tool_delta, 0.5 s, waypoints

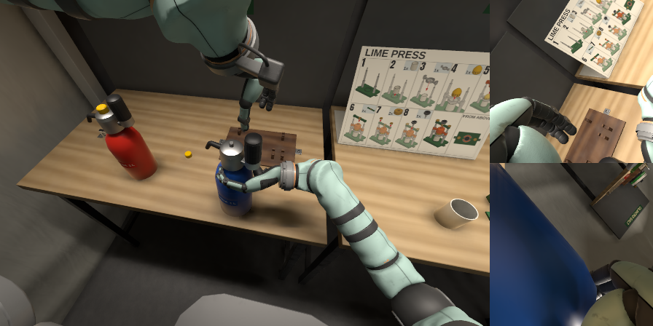R -44 385 297, -75 -1 66, -66 0 -75, 54, tips 10 4 104, 14 77 106, 2 65 106. L 13 219 278, -5 100 -4, -55 -6 -83, 56, tips 12 -5 104, 18 -74 105, 4 -74 105. Base. Head 12 43. Camera 558, -2 78 62, 100 3 0

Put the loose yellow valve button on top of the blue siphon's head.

R505498500501501499485t509528497i502479500m501495499 L499500484500500500504t501503500i499496500m500504499 B500500500 E499500
